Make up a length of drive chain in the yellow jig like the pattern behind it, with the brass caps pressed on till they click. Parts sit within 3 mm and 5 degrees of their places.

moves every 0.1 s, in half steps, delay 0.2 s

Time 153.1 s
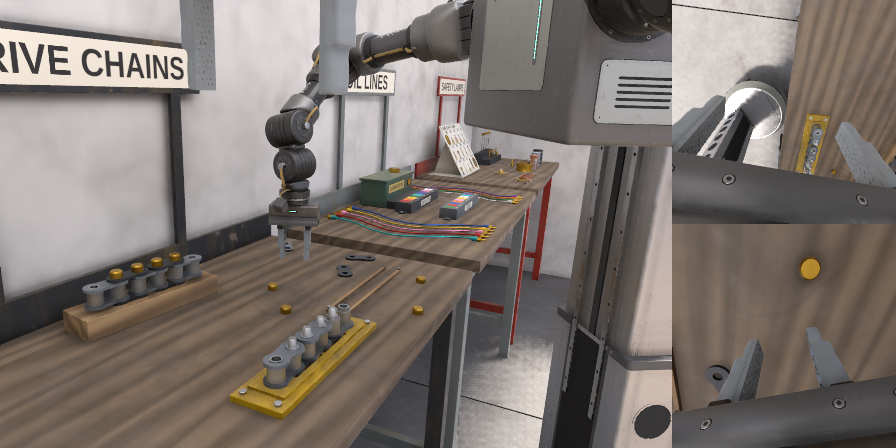C514 R478596537500600500400500505044e505484574 L488501338501600500417500555110e542416313

R478510618502484502500e538506532
R480512620502484500500e532508524
R480512618500486500500e518508514
R480512616500486500500e508506504
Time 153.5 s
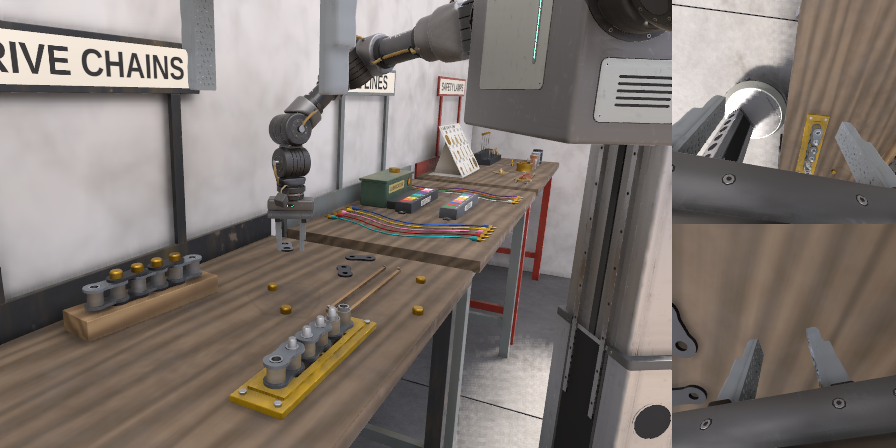C514 R473599561500600500400500494044e512485581 L488501338501600500417500555110e542417313

R481510612500486500500e498510496
R483508602502486500500e498516492
R485506586502490502500e498526494
R489506568500492502500
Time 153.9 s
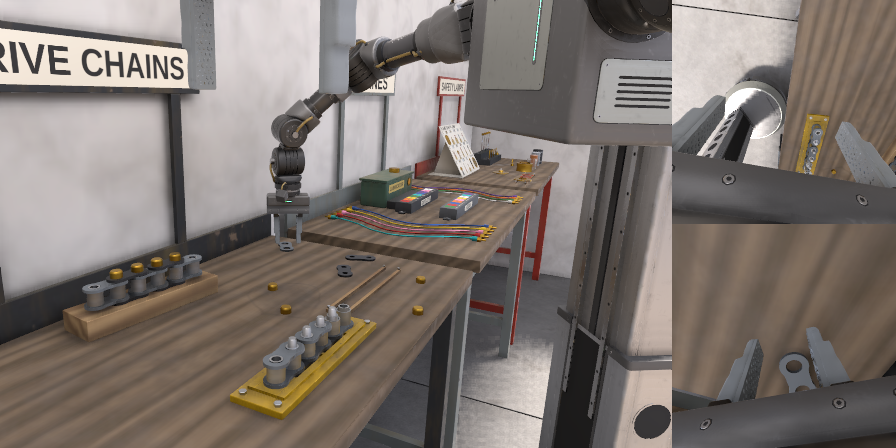C514 R470601584501600499401501484044e513487580 L488501338501600500417500555110e542416313

R491504548
R494502530502496500500
R496502514502498500500
hold
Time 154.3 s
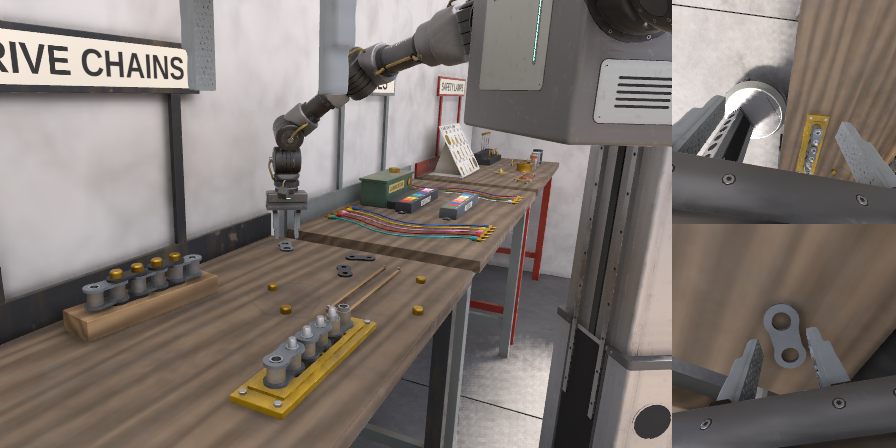C514 R467602597500600499402500479044e512491579 L488501338501600500417500555110e542417313

hold
hold
hold
R502510500
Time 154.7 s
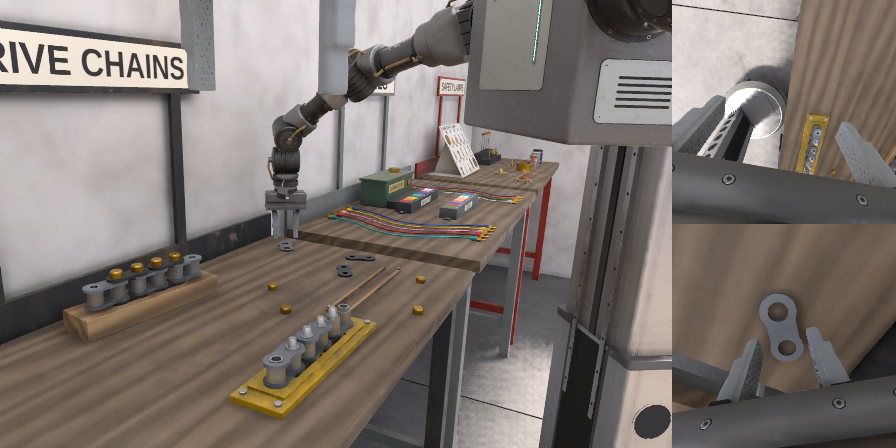C514 R467602598500600500402500478044e511491578 L488501338501600500417500555110e542417313

R502522500
R502530500
R500530500
R500524498
R500516500500502500500
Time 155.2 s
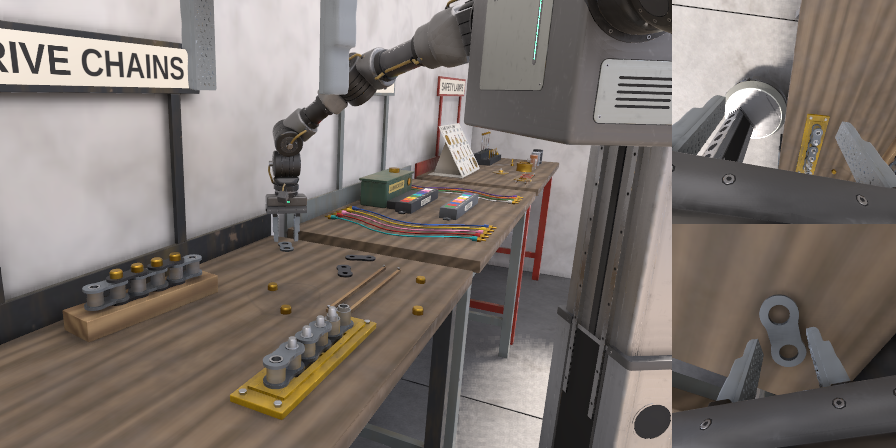C514 R468606598500600500402500478044e510496576 L488501338501600500417500555110e542417313

hold
R500502500
hold
R500500500500500500460
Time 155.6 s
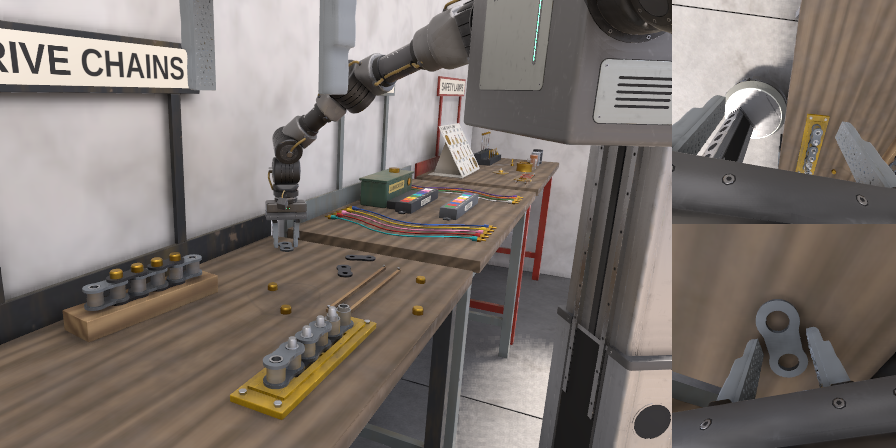C514 R467609598500600500402500479044e510498574 L488501338501600500417500555110e542417313

R500500500500500500460
R500500500500500500460
R502500500500500500465
hold
hold
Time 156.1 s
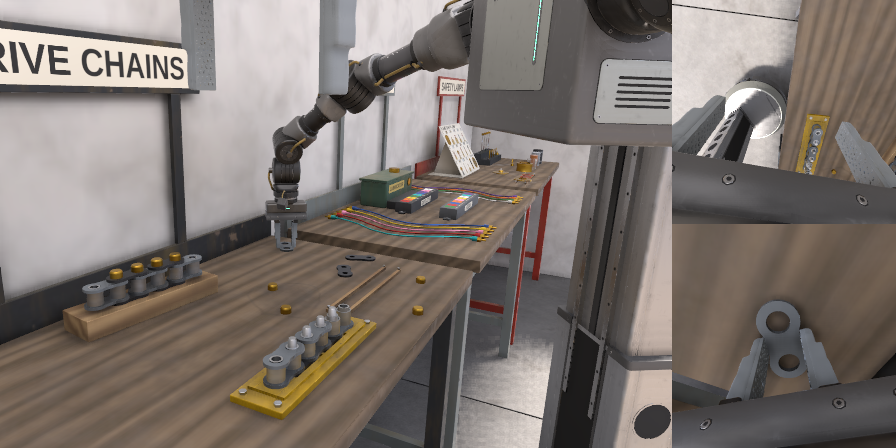C514 R467609598500600500402500479032e510498574 L488501338501600500417500555110e542417313

R500500500
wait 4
R500484500
R500466496
R504458480500502500500
R513460458500506500500
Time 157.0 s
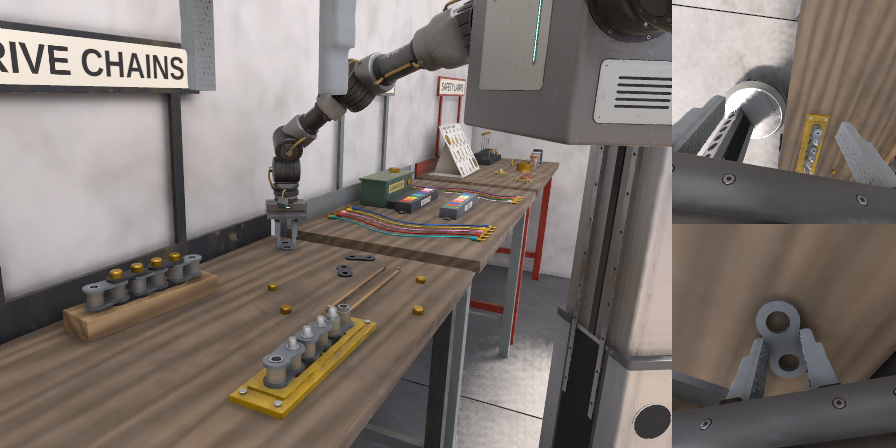C514 R467607598500600500402500479032e511495576 L488501338501600500417500555110e542417313

R519470430500510500500
R525478406500514500500
R529486390498516500500e512476516
R532486384498516500500e508484510
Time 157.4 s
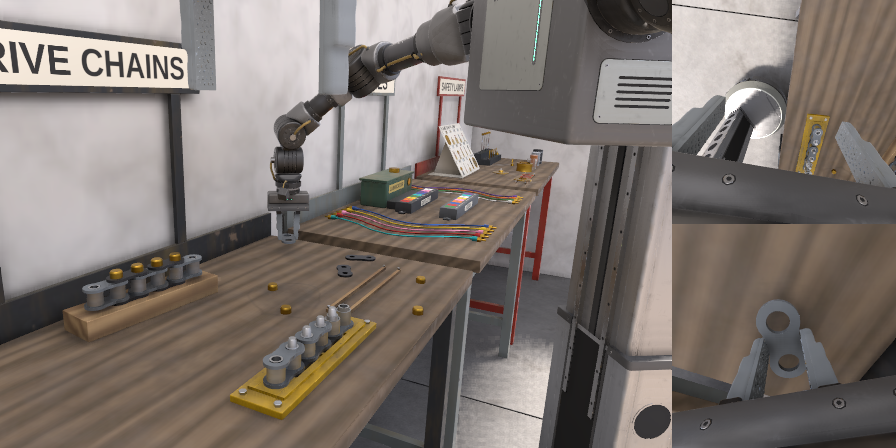C514 R471600585500600501401500485032e516488583 L488501338501600500417500555110e542417313

R532488384498516500500e500494502
R532488382500516498500e492500494
R532486384500516498500e482504486
R532486382498518500500e476506480
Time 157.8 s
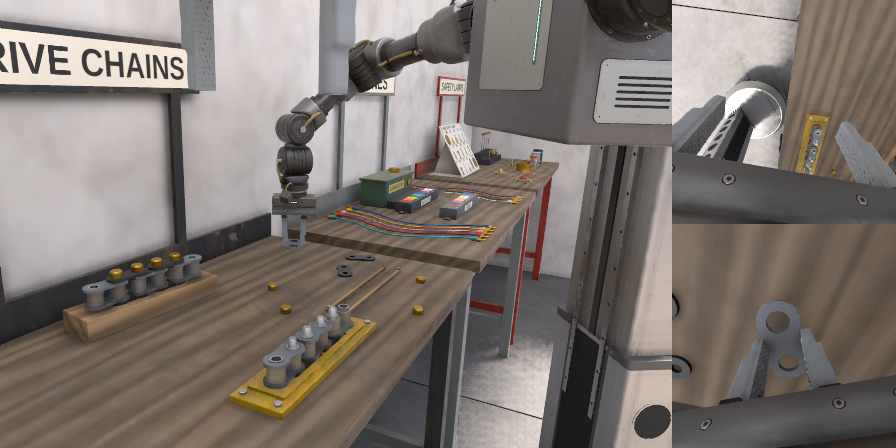C514 R477598562500600500400500497032e516485583 L488501338501600500417500555110e542417313

R532488384498518500500
R532488382498516500500
R530486384500516498500
R530486384500518498500
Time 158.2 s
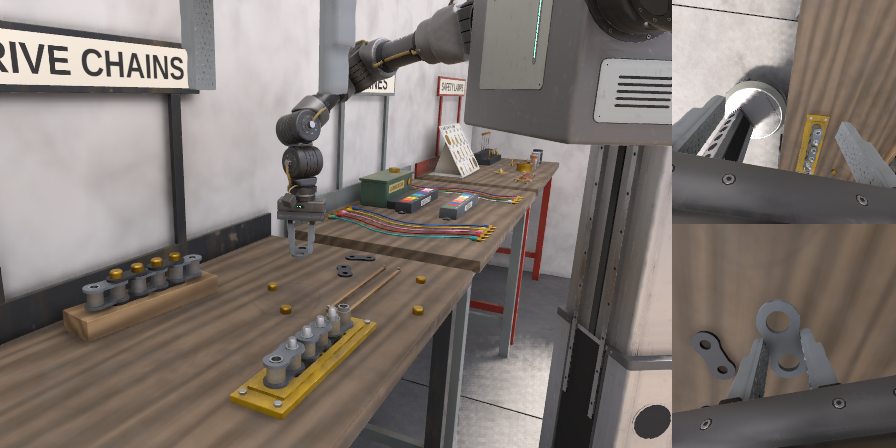C514 R483595539500600500400500509032e510487578 L488501338501600500417500555110e542416313

R530486382500518500500
R532488384500516500500e445520429
R532488384500516500500e441516419
R532486384500518500500e441516409
